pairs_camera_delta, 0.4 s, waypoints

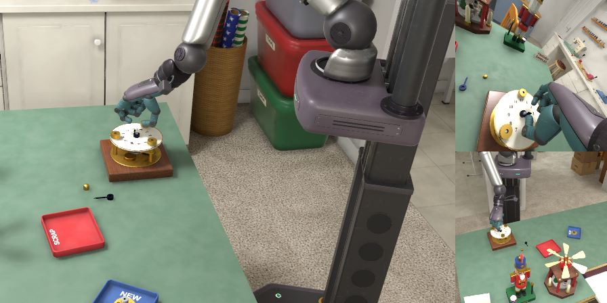R -225 -65 1675, -13 83 54, -97 -22 11, 12, tips 18 28 106, 18 67 108, 6 44 74, -10 40 66, -21 39 59. Base. Camera 977, 11 -84 -54

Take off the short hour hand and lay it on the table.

position x=-4 y=+24 z=+14 rotation rx=-0.1 ry=+0.0 rz=+0.1 grip=-1 thumb thumb_x=+0 thumb_y=-1 thumb_z=+0 index index_x=-1 index_y=+0 index_z=+0 middle middle_x=+0 middle_y=+0 middle_z=+0 little little_x=+0 little_y=+0 little_z=+0 | base forward=+0 left=+0 turn_left=+0.0
